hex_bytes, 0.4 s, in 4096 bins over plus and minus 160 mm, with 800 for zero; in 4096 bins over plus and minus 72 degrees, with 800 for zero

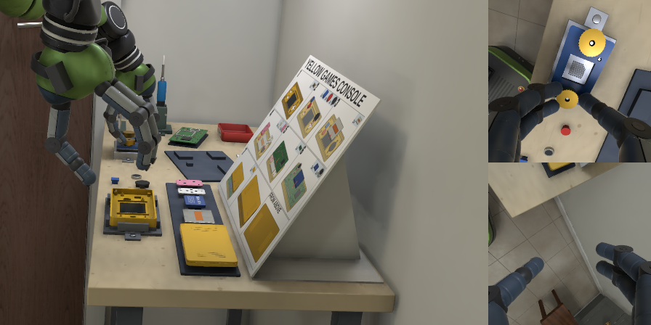R -126 254 891, 45 89 1, 87 -44 -21, 59, tips 0 -38 145, 12 38 147, -12 38 147. L -199 396 1606, -1 100 -1, 91 1 41, 20, tips 0 19 145, 12 -17 146, -12 -19 147. Base. Camera 443, 2 26 97, 100 -9 0

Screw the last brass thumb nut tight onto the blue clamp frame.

8008008008008008008758008008008008008008008008007FC7F87F97FC7FF967FFF8007237998008A27C18008B57C4800800800
